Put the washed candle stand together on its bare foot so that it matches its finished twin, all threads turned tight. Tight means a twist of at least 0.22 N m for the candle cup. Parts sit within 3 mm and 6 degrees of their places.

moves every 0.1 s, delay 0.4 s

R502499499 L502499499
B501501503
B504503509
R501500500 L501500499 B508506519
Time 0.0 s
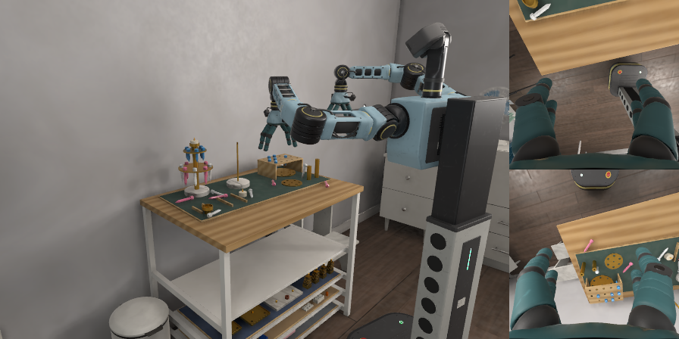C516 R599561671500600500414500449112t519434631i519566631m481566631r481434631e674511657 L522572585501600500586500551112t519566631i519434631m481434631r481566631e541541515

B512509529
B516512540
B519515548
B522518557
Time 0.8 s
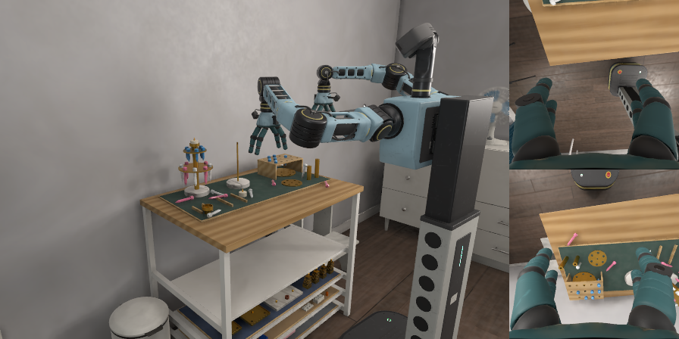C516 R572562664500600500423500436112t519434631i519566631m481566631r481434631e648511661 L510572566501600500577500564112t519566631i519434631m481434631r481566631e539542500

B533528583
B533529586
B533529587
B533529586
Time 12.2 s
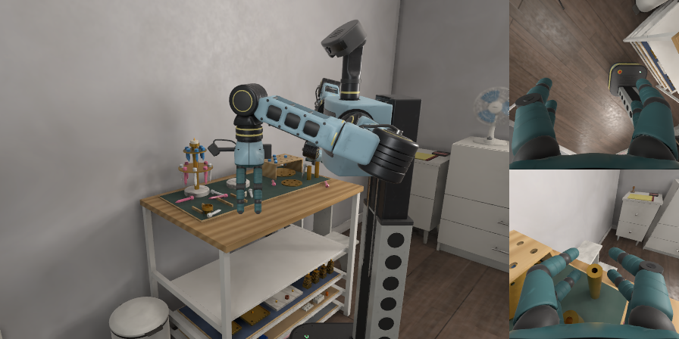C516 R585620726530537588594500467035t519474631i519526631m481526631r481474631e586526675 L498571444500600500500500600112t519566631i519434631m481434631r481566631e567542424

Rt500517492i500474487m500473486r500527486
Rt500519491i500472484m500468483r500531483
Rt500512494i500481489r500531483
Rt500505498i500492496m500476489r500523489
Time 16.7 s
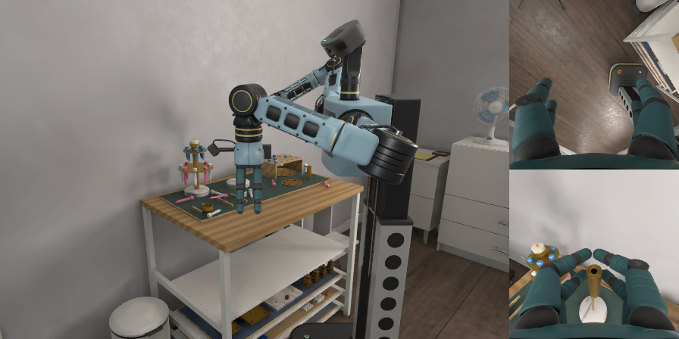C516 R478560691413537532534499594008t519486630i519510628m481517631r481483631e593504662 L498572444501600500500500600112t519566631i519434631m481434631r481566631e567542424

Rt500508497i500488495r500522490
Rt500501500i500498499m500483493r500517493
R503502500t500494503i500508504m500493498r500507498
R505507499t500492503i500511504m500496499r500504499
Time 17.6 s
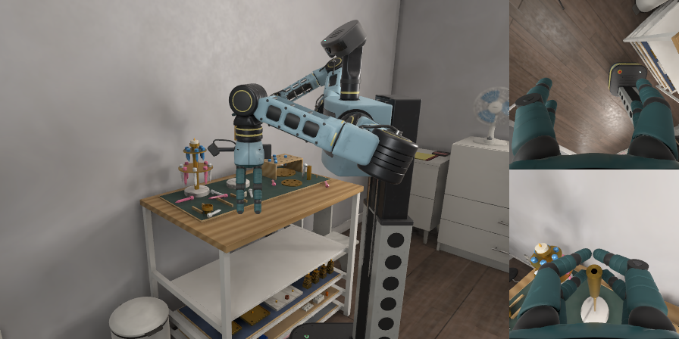C516 R478561690412537531533500594008t519486630i519510629m481517631r481483631e593505663 L498572444501600500500500600112t519566631i519434631m481434631r481566631e567542424

Rt500504498i500494497m500480491r500520491
Rt500497502i500504502m500490496r500510496
Rt500492503i500510504m500496499r500504499
Rt500493503i500510504
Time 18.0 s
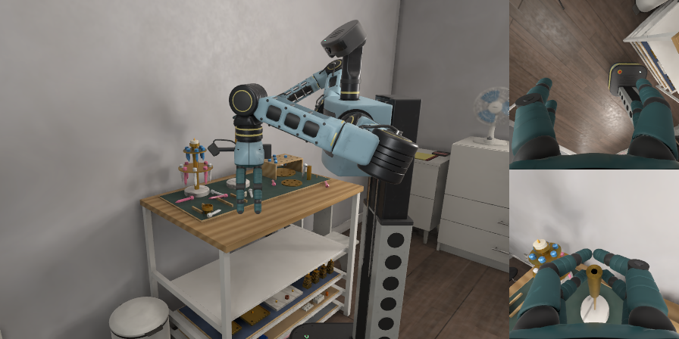C516 R478564690412537531533500594000t519492627i519504625m481517631r481484631e593507665 L498571444501600500500500600112t519566631i519434631m481434631r481566631e567542424

Rt500498500i500504501m500491497r500508497
Rt500506498i500493497m500484494r500515494
R502498500t500512495i500483492m500477489r500523489
Rt500511496i500483492m500476489r500524489
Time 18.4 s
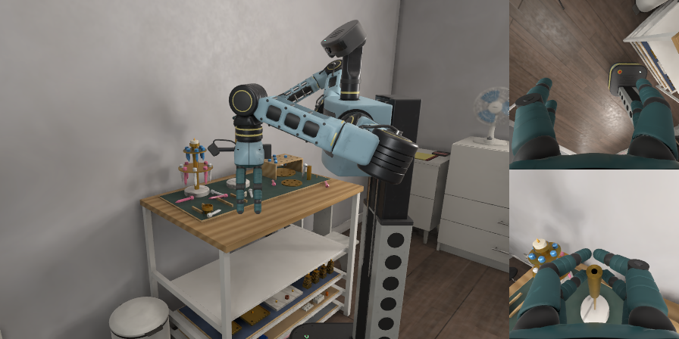C516 R478564690412537531533500594010t519485630i519512629m481518631r481483631e593507665 L498571444500600500500500600112t519566631i519434631m481434631r481566631e567542424

Rt500506498i500490496m500478490r500522490
R502499500t500501500i500498500m500484494r500516494
Rt500494502i500508503m500494498r500506498
Rt500492502i500510503m500496499r500504499
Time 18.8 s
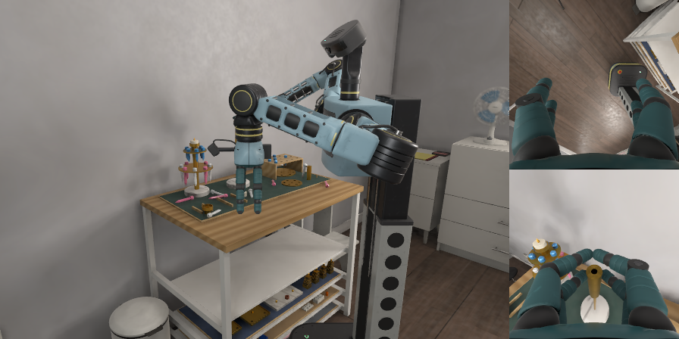C516 R478564690412537531533500594000t519492627i519504626m481516631r481484630e593507665 L498572444501600500500500600112t519566631i519434631m481434631r481566631e567542424

Rt500494502
R501502500500500499500t500501499i500500499m500489496r500510496
R499510501499500498500t500509497i500489496m500482493r500518493
R498521501499500497500t500514494i500480490m500474487r500526487
R498536502499500497500i500483492r500525488e490520516
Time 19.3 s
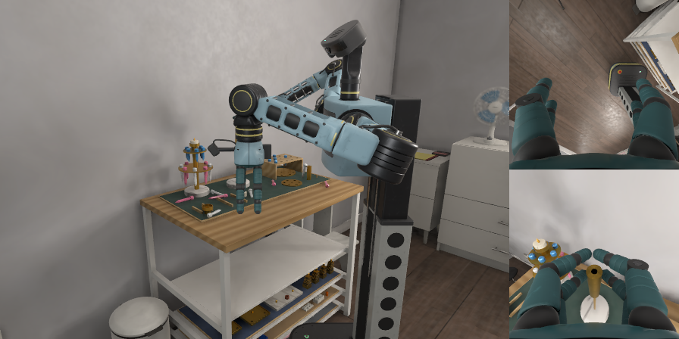C516 R478564690412537531533500594008t519486629i519510628m481518631r481483631e594507665 L498572444501600500500500600112t519566631i519434631m481434631r481566631e567542424

R499549501t500505497i500491495m500477489r500523489e490532521
R501559501t500498501i500501501m500486495r500513495e490542524
R501565500t500492503i500511504m500496499r500503499e488546523
R502568499t500492503e485548521
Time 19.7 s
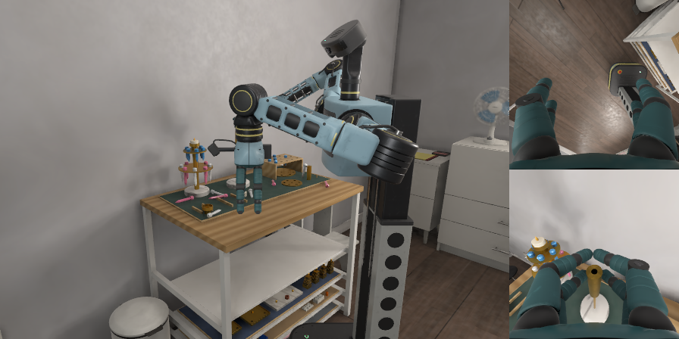C516 R478569691413539530533500594000t519492627i519503626m481516631r481484630e591509666 L498572444500600500500500600112t519566631i519434631m481434631r481566631e567542424

R502569499t500495502i500508503r500505499
R502568499t500503499i500496499m500488496r500513496
R502564499500500499500t500510496i500486493m500480491r500521491
R502552499t500513494i500481490m500475488r500526488
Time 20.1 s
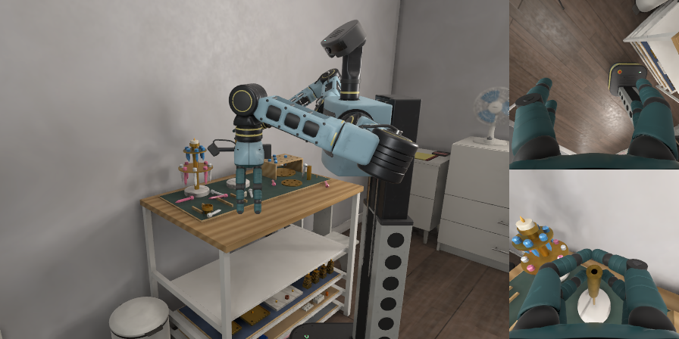C516 R478586691414540530533500594004t519488629i519508628m481517631r481483631e588522674 L498571444500600500500500600112t519566631i519434631m481434631r481566631e567542424

R502537499t500509496i500487493m500477489r500524489
R502521499t500503498i500494497m500480491r500521490
Rt500497502i500504502m500490496r500512496
Rt500492503i500511504m500497499r500504499
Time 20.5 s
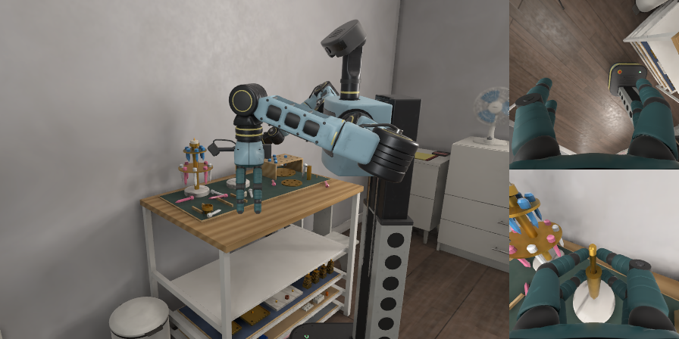C516 R478607691414540530533500594000t519491628i519505626m481516631r481483631e581534678 L498571444500600500500500600112t519566631i519434631m481434631r481566631e567542424

R502500499i500510504
Rt500498501i500503502m500492498r500509497
Rt500506498i500492497m500484494r500516494
Rt500507497i500489495m500483493r500517493
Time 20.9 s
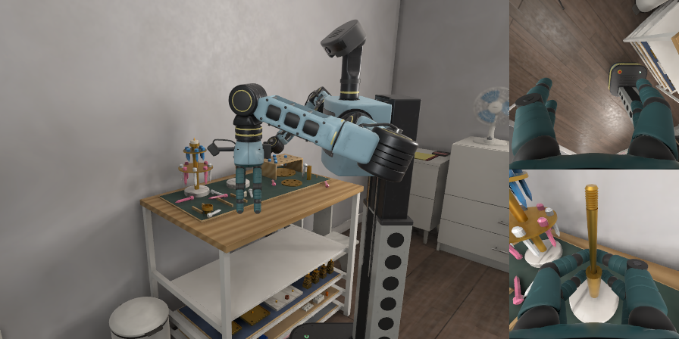C516 R478614691414541530533500594001t519489628i519507627m481517631r481483631e579537678 L498571444500600500500500600112t519566631i519434631m481434631r481566631e567541424

Rt500500499i500498499m500492496r500509496
Rt500487502i500515503m500504499r500496499
Rt500482503i500523505m500511500r500489500
Rt500485503m500512501r500488501
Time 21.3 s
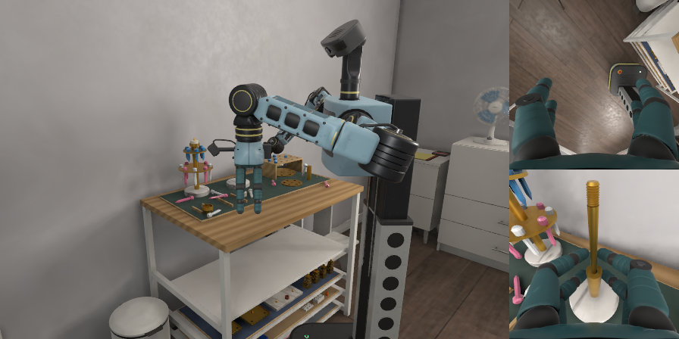C516 R478614691414541530533500594003t519489629i519508628m481517631r481483631e579537678 L498571444501600500500500600112t519566631i519434631m481434631r481566631e567542424

Rm500510501r500491501
Rm500504500r500496500
Rm500501500
hold
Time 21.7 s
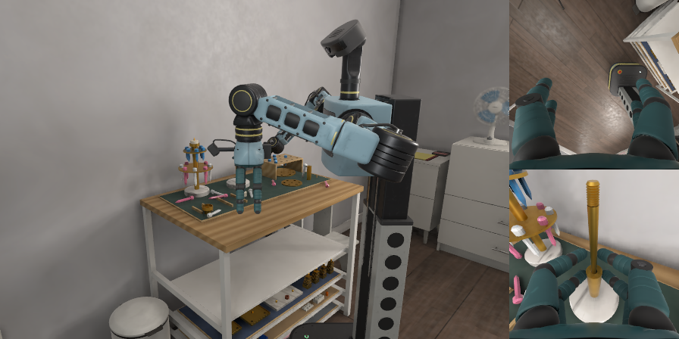C516 R478614691414541530533500594032t519475631i519523631m481524631r481476631e579537678 L498571444500600500500500600112t519566631i519434631m481434631r481566631e567542424

hold
R504494499 L499493500500500504500
R510488497499501501500t500501500i500499500r500501500 L496484499500500508500
R522485495494508501500t500506499i500492499m500492499r500508499 L489468499500500516500
R535486494488517502500t500503500i500497500m500496500r500504500 L483453498501500523500
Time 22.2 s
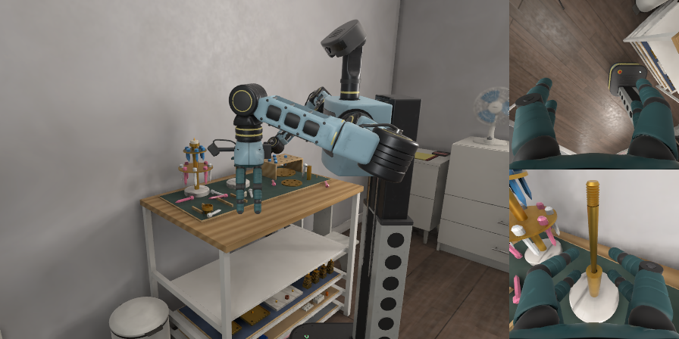C516 R478614691414541530533500594039t519472631i519528631m481528631r481472631e579537678 L498571444500600500500500600112t519566631i519434631m481434631r481566631e567542424

R545494496482528502500t500507499i500490498m500490498r500510498 L477439498500499529500e516475503
R550501501477537502500t500499500i500501500m500501500r500499500 L473430498500499532500e515479503
R551507509475543503500t500499500 L470425499500499534500e510483503
R550509517474546503500 L469423500500500536500
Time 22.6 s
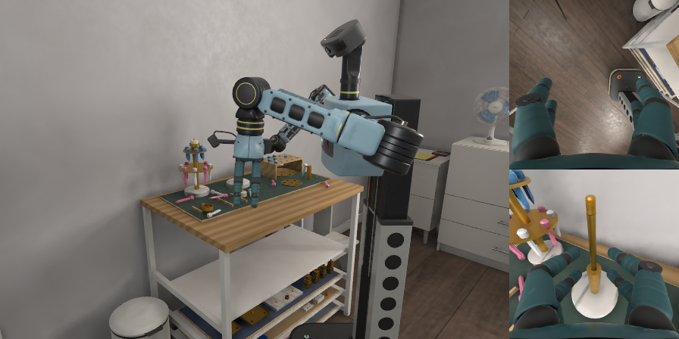C516 R485610690417542535542507591032t519476631i519524631m481524631r481476631e583533677 L494562444484599500500500600112t519566631i519434631m481434631r481566631e571536424

R549510523474547503500m500502501r500498501e513495497 L468423501500501537500
R549509527474547503500 L469423501500501537500
R549508529475548503500 L470426502500501535500
R550506529476548504500 L473432502500500531500
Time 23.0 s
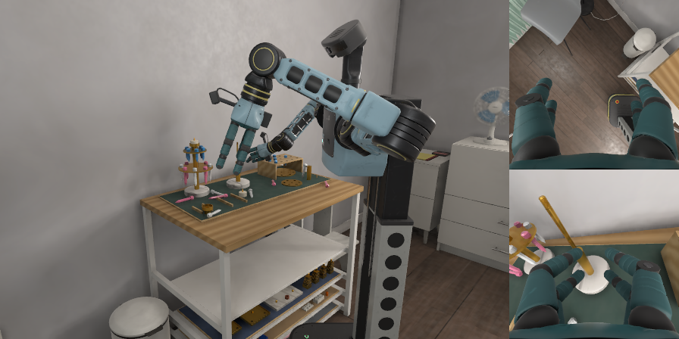C516 R500612693435552556575529560032t519476631i519524631m481524631r481476631e587529676 L484539443451587500499500600112t519566631i519434631m481434631r481566631e574530425

R550505527477549504500 L478445502500500525500
R552505524478550505500e514494495 L484460501500500519500
R553504520478550505500e515495494 L491477500
R555503517479550506500e517495493 L496488500
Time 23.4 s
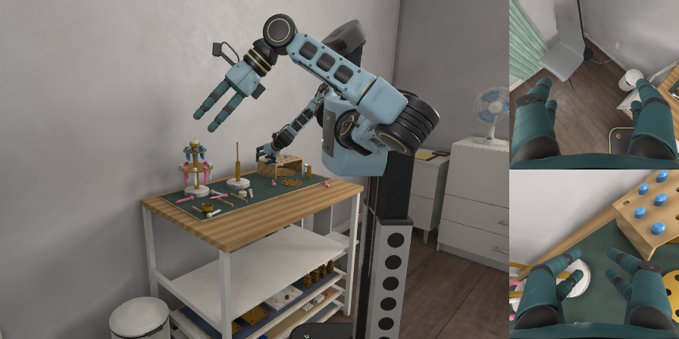C516 R514614701460565565590541515033t519475631i519524631m481525631r481475631e591527675 L475519444426568500500500600112t519566631i519434631m481434631r481566631e576526426

R555502515479550506500e517495492
R556502513480550506500e517495492 L501498500
R555502512480550506500e517496492
R555501511480550507500e516497492
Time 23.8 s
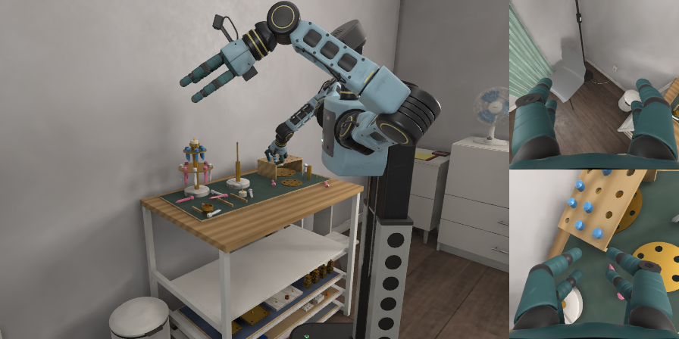C516 R533616708493580560577542452033t519475631i519524631m481525631r481475631e595525673 L470509444417555500500500600112t519566631i519434631m481434631r481566631e576523427

R554500511481551507500e517499492
R554499510482551507500e517501492
R552499509482549507500e517503492
R549499507484546507500e516505493
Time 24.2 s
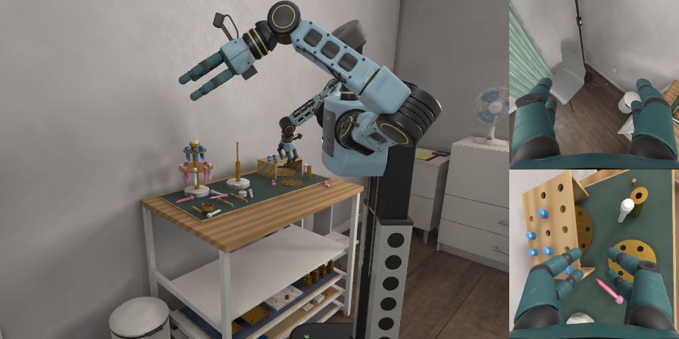C516 R550617711514591539538532413033t519475631i519524631m481525631r481475631e601523670 L470509444416555500500500600112t519566631i519434631m481434631r481566631e576523427

R540499506487538507500
R529498504490529505500
R518499502494517503500
hold
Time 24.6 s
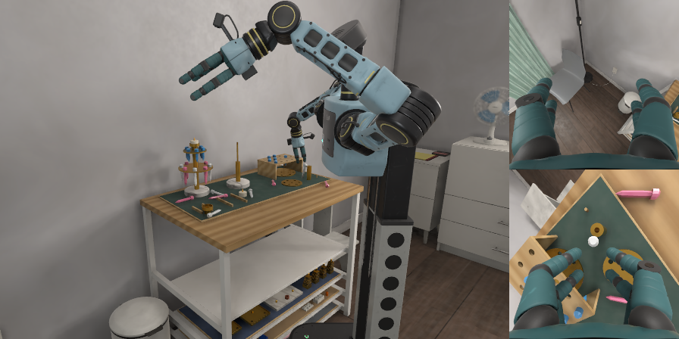C516 R566617713520597512486515402033t519475631i519524631m481525631r481475631e606524667 L470509444416555500500500600112t519566631i519434631m481434631r481566631e576523427

R503500499499503500500
hold
hold
hold
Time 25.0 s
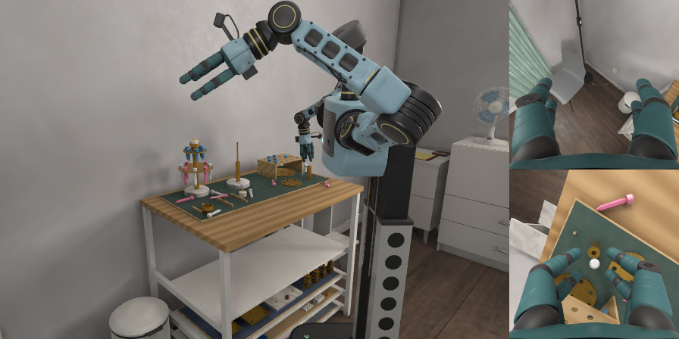C516 R572617714517598502467508406033t519475631i519524631m481525631r481475631e609525666 L471509444416555500500500600112t519566631i519434631m481434631r481566631e576523427

hold
hold
L501500499
R500500500
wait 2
R500508500
R500516501
R501522501
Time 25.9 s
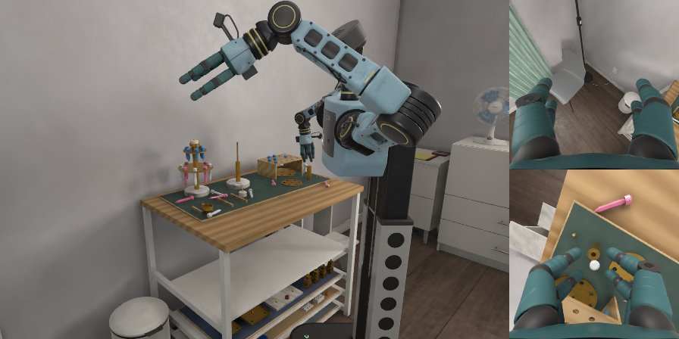C516 R572617714518598502466508406033t519475631i519524631m481525631r481475631e609525666 L471509444416554500500500600112t519566631i519434631m481434631r481566631e576523427

R502522501
R501516500
hold
hold
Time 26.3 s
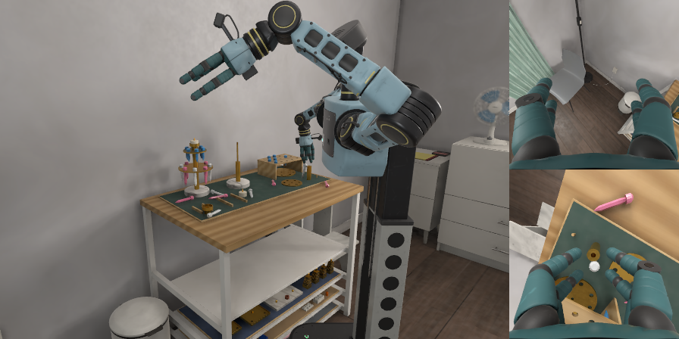C516 R572621714518598502466508406033t519475631i519524631m481525631r481475631e607526668 L471509444416555500500500600112t519566631i519434631m481434631r481566631e576523427

Rt500506500i500495500m500495500r500505500
Rt500510500i500490500
Rt500505500i500496500m500495500r500505500
R501500500t500505500i500495500m500495500r500506500
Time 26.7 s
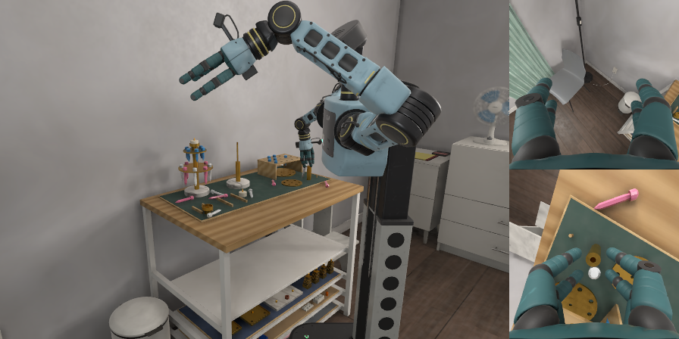C516 R572625714518598502466508406033t519476631i519524631m481525631r481475631e606527669 L471509444416555500500500600112t519566631i519434631m481434631r481566631e576523427

Ri500497500m500495500r500505500
Rt500502499i500497499m500496499r500504499
Rt500508497i500488496m500488496r500512496
Rt500513495i500481492m500480492r500519492
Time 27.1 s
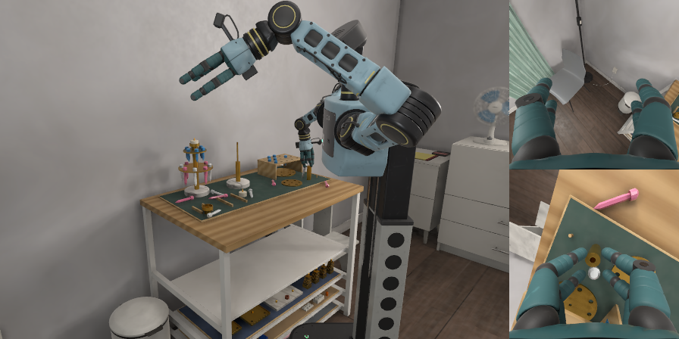C516 R572625714518598502466508406019t519483631i519518631m481520631r481481631e606527669 L471509444416555500500500600112t519566631i519434631m481434631r481566631e576523427

Ri500482492m500481491r500519491
Rt500505498i500491496m500484493r500516493
Rt500492503i500510504m500500501r500500501
hold
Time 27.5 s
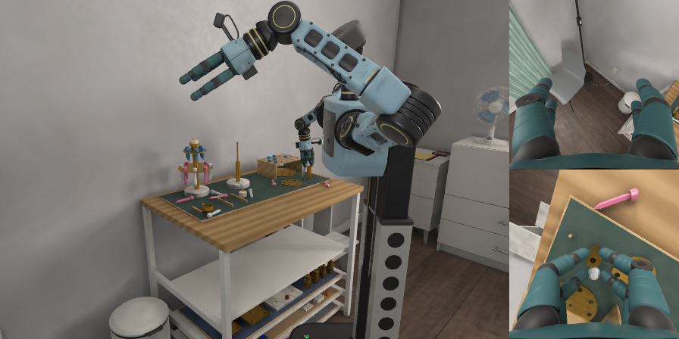C516 R572625714518598502466508406001t519491628i519508628m481515631r481485631e606528669 L471509444416555500500500600112t519566631i519434631m481434631r481566631e576523427

Ri500509504m500499501r500501501
Rr500502500
Rm500497500
R500499500m500497499r500503499
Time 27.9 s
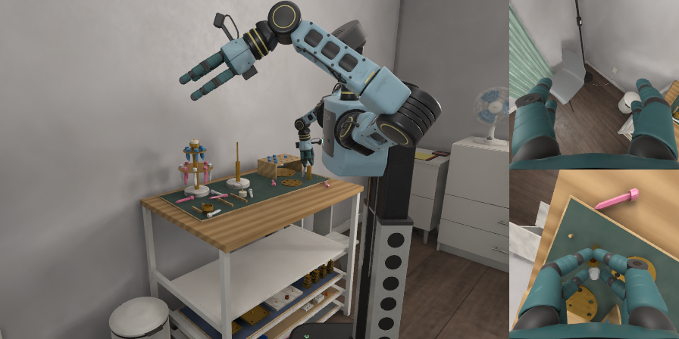C516 R572625714518598502466508406006t519488630i519510629m481516631r481484631e606527669 L471509444416555500500500600112t519566631i519434631m481434631r481566631e576523427

R499493500
R497484500500501500500m500496499r500504499
R492472501500506500500
R487463501500513500500m500496498r500504498
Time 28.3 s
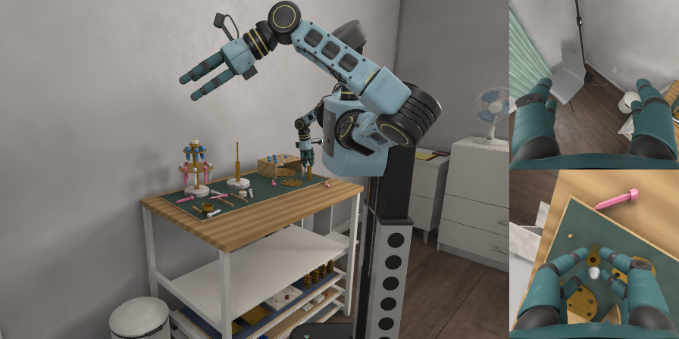C516 R572625714518598502466508406013t519485631i519514631m481516632r481484632e606527669 L471509444416555500500500600112t519566631i519434631m481434631r481566631e576523427

R480461502500525501500
R474463502499537502500m500495498r500505498
R469468504499545503500
R466471504498549503500
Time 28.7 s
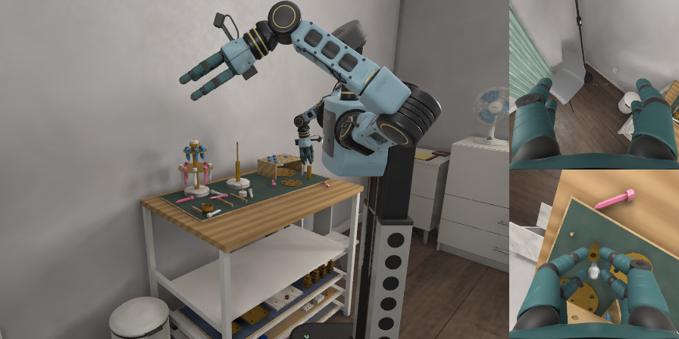C516 R569617715518598501460508409013t519485631i519514631m481516632r481484632e607526668 L471509444416554500500500600112t519566631i519434631m481434631r481566631e576523427

R464473506498550504500
R464474507498550504500m500494498r500506498
R463476509498550505500
R462478510498550506500
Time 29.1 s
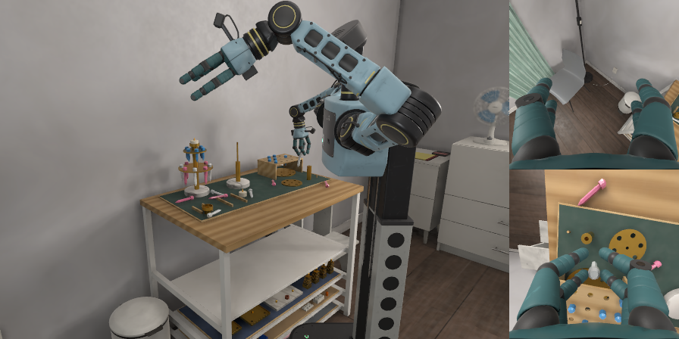C516 R561608715514599493427506431013t519485631i519514631m481516631r481484631e604525669 L471509444416554500500500600112t519566631i519434631m481434631r481566631e576523427

R460481513498550506500
R459483515498550507500
R457486518498550507500m500493498r500507498
R457489520498550507500
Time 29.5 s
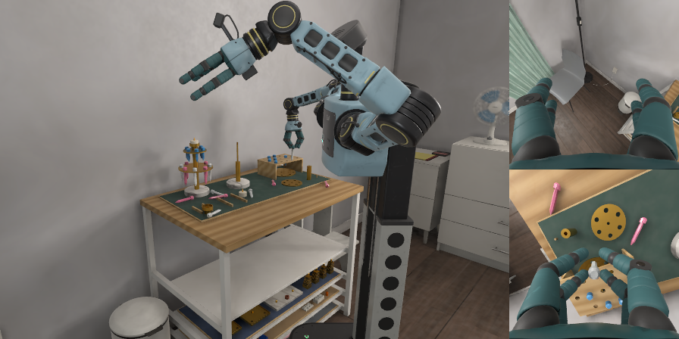C516 R549600718504599486402501479013t519485631i519514631m481516631r481484631e598526672 L471509444416555500500500600112t519566631i519434631m481434631r481566631e576524427

R458492521497550507500
R459495522496550508500r500507498
R460498523496550508500
R462502524495550508500r500508498
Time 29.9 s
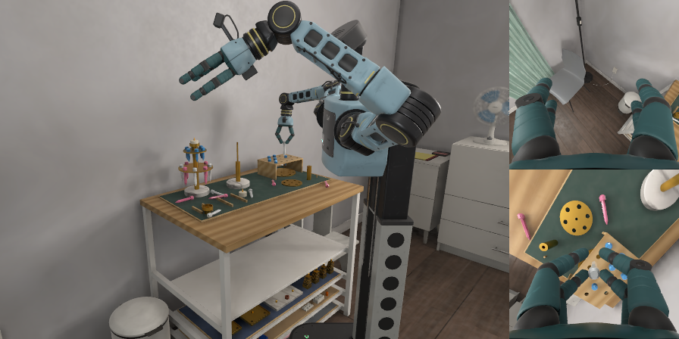C516 R534595724488598485408494538013t519485631i519514631m481516631r481484631e592529675 L471509444416555500500500600112t519566631i519434631m481434631r481566631e576524427

R464505525495550507500m500492497
R466508525494550507500
R469511524494549506500
R472513522493546506500r500508497
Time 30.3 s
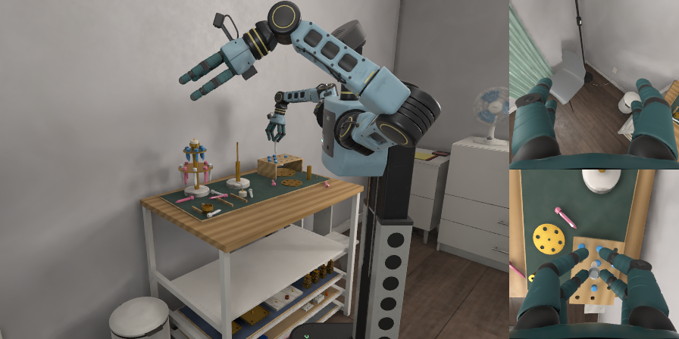C516 R523594730476596489435492576013t519485631i519514631m481516631r481484631e584533677 L470509444416555500500500600112t519566631i519434631m481434631r481566631e576524427

R478512517495537505500m500492497
R485510513496527504500
R492506507499516503500m500491497r500509497
hold
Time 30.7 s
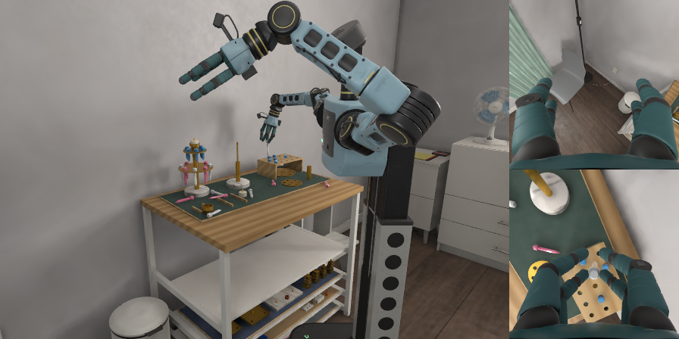C516 R512597738466594497483497598013t519485631i519514631m481516631r481484632e576539679 L470509444416555500500500600112t519566631i519434631m481434631r481566631e576524427

hold
R501499500r500509496
R501499500500500500500
hold
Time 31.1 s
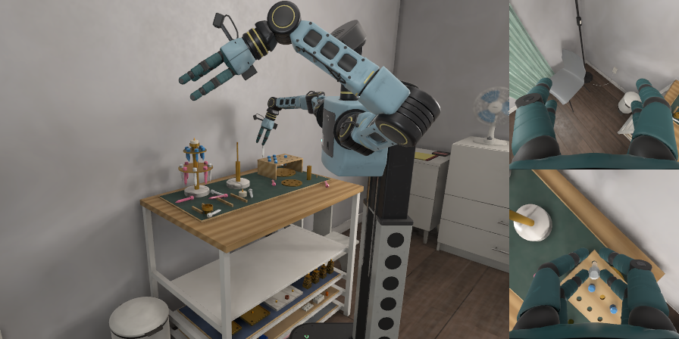C516 R508600742463593502507500600013t519485631i519514631m481516631r481485632e573541679 L470509444416555500500500600112t519566631i519434631m481434631r481566631e576524427

Rm500490497
hold
R502499499
R503502497500500499500r500510497
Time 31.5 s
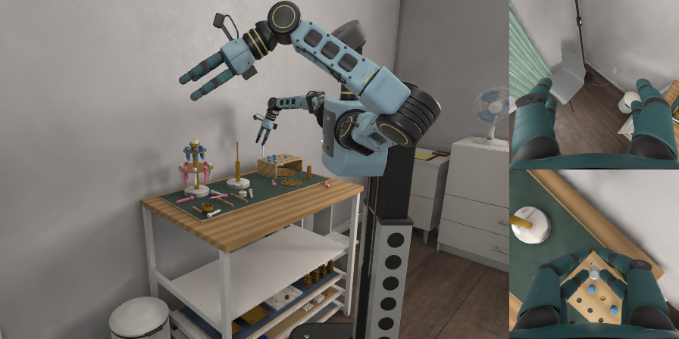C516 R508600742463593503507500600013t519485631i519514631m481516631r481485631e573541679 L470509444416555500500500600112t519566631i519434631m481434631r481566631e576523427

R503507496500500497500m500490496
R503511496
R502514498
R502516499m500490496
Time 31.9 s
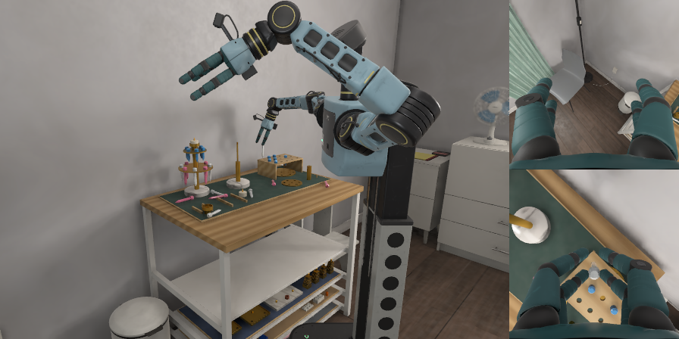C516 R508600742463593503507500600013t519485631i519514631m481515631r481485631e573541679 L470509444416555500500500600112t519566631i519434631m481434631r481566631e576524427

R501519499
R501523499m500490496r500511496
R501527499
R501530499
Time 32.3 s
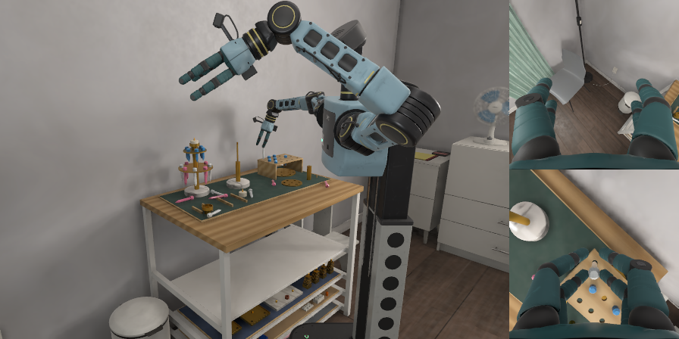C516 R508605741465594503507500600013t519485631i519514631m481515631r481484631e573542679 L470509444416555500500500600112t519566631i519434631m481434631r481566631e576523427

R501529499
R501526500r500512496
R502521500m500489496
hold
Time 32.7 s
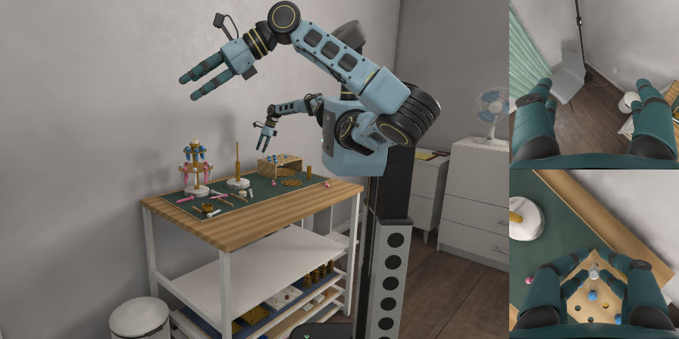C516 R508614741465594503507500600013t519485631i519514631m481515631r481484631e571544679 L470509444416555500500500600112t519566631i519434631m481434631r481566631e576523427

R501506499
Rr500512495
R501500499
hold
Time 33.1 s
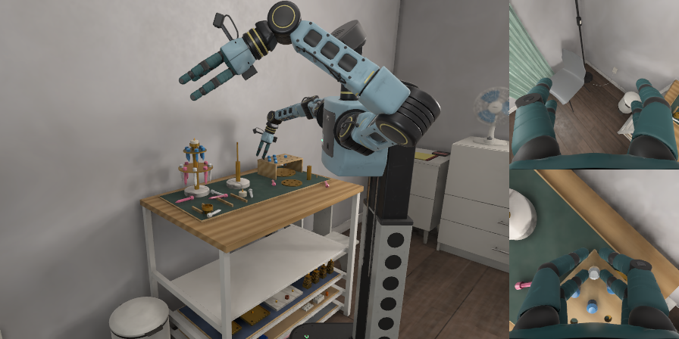C516 R508620741465594503507500600013t519485631i519514631m481515631r481485631e569547679 L470509444416555500500500600112t519566631i519434631m481434631r481566631e576524427

hold
Rt500490500i500511500m500500497r500501497
Rm500502497r500499497
Ri500509500m500503498r500497497
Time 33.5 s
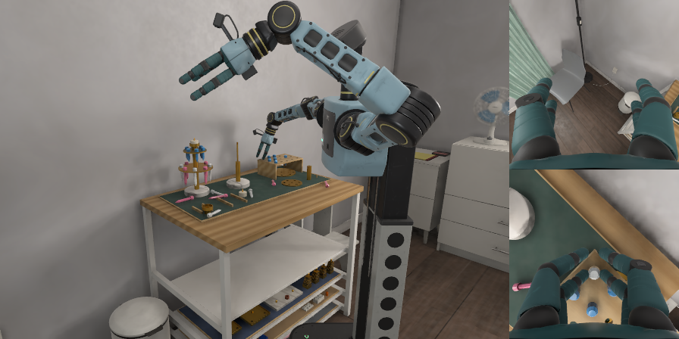C516 R508621741465594503507500600013t519485631i519514631m481515631r481485631e569547679 L470509444416555500500500600112t519566631i519434631m481434631r481566631e576524427

Rm500504499r500496499
Rm500505500r500495500
Rm500506502r500493502
Rm500505502
Rr500496502
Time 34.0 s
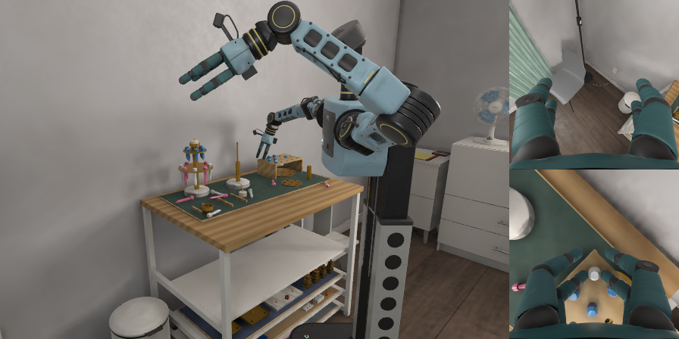C516 R508621741465594503507500600032t519476631i519524631m481518629r481483629e569547679 L470509444416555500500500600112t519566631i519434631m481434631r481566631e576524427

hold
hold
hold
hold
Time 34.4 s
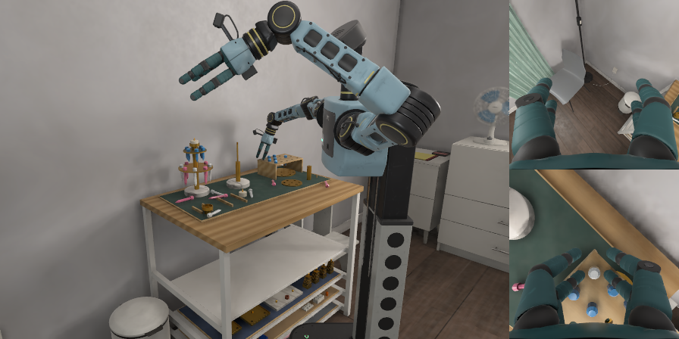C516 R508621741465594503507500600033t519475631i519525631m481524631r481477630e569547679 L470509444416555500500500600112t519566631i519434631m481434631r481566631e576524427

R501499499
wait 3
R502492499
R504485498500499500500t500497500i500503500m500504500r500497500
R510479494500491498500
R516477488500481495500m500503500
R523480482500468491500
R528485476500458489500
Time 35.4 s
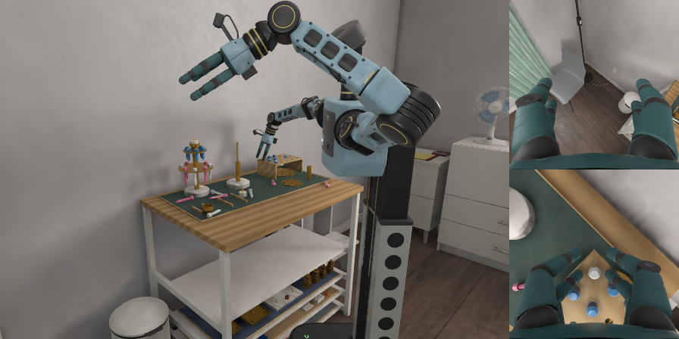C516 R509620741466594503507500600034t519475631i519525631m481525631r481475631e570546679 L470509444416555500500500600112t519566631i519434631m481434631r481566631e576524427

R532491474499452488500
R534494472498449487500
R535497472496449486500
R536498473496449485500
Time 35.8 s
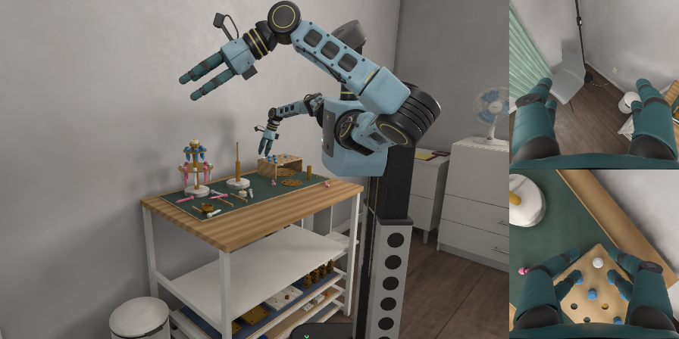C516 R514613736473596495481499598039t519472631i519528631m481528631r481472631e573542679 L470509444416555500500500600112t519566631i519434631m481434631r481566631e576523427

R537499474494449485500
R537500476493449484500
R537501477492449484500
R536502479491449483500
